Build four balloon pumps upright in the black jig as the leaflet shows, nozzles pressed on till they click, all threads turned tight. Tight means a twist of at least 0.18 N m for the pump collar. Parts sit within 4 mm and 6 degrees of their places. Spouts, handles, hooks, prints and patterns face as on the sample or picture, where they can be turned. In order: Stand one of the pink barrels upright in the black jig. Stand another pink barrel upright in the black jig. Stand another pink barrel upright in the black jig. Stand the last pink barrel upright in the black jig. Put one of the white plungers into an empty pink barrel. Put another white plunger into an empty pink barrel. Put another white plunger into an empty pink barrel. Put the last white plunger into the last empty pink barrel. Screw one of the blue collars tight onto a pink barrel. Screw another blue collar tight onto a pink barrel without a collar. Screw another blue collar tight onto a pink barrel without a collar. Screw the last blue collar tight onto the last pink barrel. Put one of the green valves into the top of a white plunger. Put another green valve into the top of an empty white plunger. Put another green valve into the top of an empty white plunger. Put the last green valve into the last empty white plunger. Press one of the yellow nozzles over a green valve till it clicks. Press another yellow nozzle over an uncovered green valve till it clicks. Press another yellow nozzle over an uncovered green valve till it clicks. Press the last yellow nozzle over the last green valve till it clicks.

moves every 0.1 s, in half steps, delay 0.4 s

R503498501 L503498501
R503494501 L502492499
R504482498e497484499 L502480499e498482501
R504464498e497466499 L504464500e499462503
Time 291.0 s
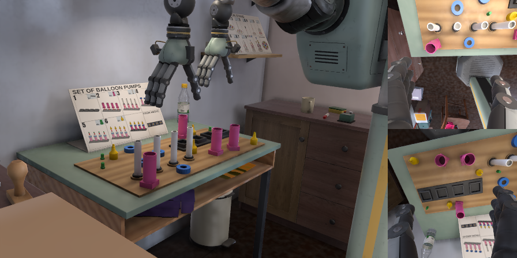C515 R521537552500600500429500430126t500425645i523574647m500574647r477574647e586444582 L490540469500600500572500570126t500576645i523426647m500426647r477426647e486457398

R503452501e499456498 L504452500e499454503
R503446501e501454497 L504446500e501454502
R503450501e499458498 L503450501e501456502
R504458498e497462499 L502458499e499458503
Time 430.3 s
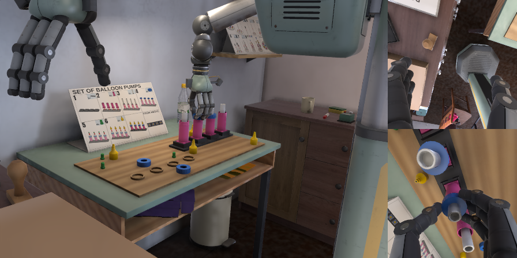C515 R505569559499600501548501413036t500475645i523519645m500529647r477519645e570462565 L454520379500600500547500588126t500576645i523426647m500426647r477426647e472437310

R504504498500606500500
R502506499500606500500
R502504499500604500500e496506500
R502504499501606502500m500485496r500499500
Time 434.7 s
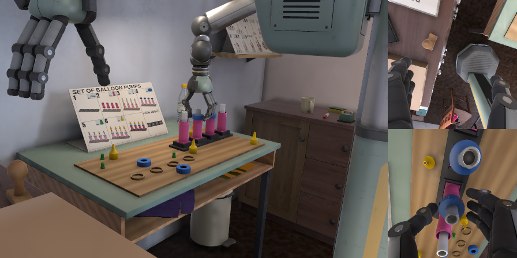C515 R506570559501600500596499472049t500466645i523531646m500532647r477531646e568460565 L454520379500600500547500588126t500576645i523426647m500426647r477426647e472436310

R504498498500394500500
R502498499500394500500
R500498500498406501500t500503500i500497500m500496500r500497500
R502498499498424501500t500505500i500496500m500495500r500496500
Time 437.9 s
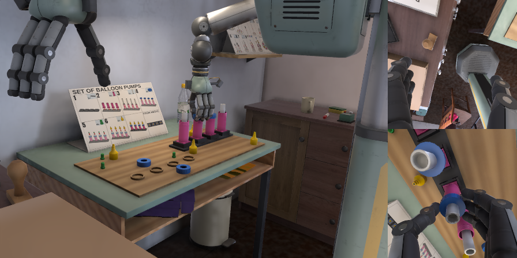C515 R506570558500600500544500410038t500472645i523524646m500527647r477523646e571466565 L454520379500600500547500588126t500576645i523426647m500426647r477426647e472437309

R502498499502606499500
R502498499502604499500m500495499
R501500497501604502500t500504499m500494499
R502500499501606502500
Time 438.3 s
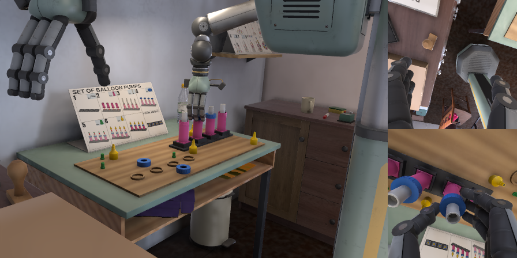C515 R506571559500600499466500406038t500472645i523524646m500527647r477523646e572468565 L454520379500600500547500588126t500576645i523426647m500426647r477426647e472437310

R502498499500604500500e497504499
R502500499502604499500
R502500499502606499500
R502500499500604500500
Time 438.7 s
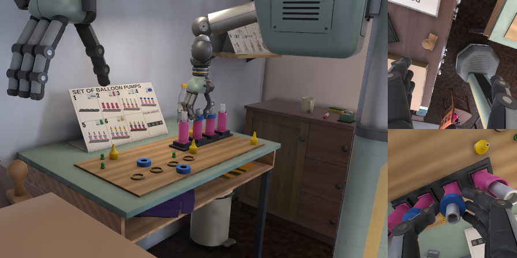C515 R506571558500600500405500467038t500472645i523524646m500527647r477523646e573471565 L454520379500600500547500588126t500576645i523426647m500426647r477426647e472437309

R502498499500606500500
R502498499500598500500t500503500m500496500e497504499
R502500499500580500500t500501500m500499500
R501498497502558499500t500499500i500501500m500501500r500501500
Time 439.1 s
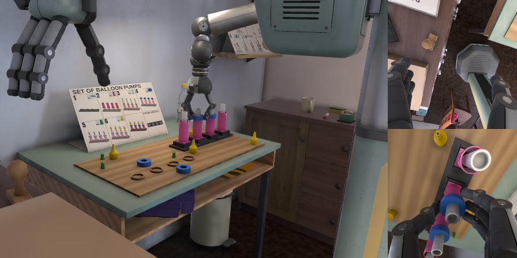C515 R506571559500600500406500535038t500472645i523524646m500527647r477523646e573472565 L454520379500600500547500588126t500576645i523426647m500426647r477426647e472437309

R501498497502530499500
Rt500498500i500502500m500501500r500502500
Ri500502500m500501500r500502500
Rt500496500i500505500m500504500r500505500
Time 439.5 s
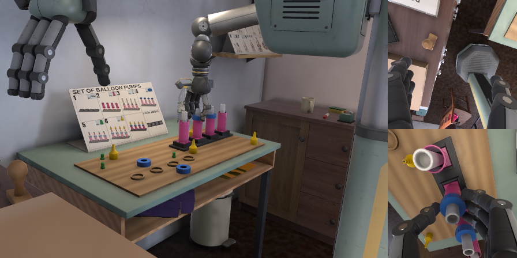C515 R506571559500600500448500586039t500472645i523524646m500528647r477523646e574473565 L454520379500600500547500588126t500576645i523426647m500426647r477426647e472437309

Rm500504500
R502500499500494500500i500504500r500504500
R503500501498470501500i500503500m500501500r500504500
R503498501498444501500i500503500
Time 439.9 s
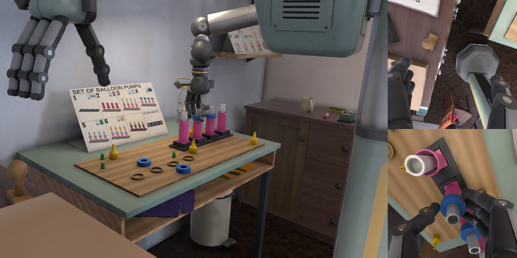C515 R506571558501600501455500589043t500470645i523526646m500530647r477526646e573474564 L454520379500600500547500588126t500576645i523426647m500426647r477426647e472437309

R503498501500420500500m500499499
R502498499500404500500e492486502
R502498499500396500500
R502498499497394499500
